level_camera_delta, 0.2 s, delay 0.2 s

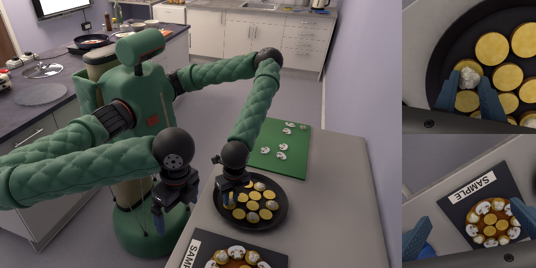R -54 552 430, 0 100 0, 61 0 79, 110. L 109 739 635, 0 100 0, 90 0 44, 27. Camera 775, 0 58 81, 100 -1 0

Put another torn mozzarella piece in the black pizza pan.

R500500500 L500509500500500500513
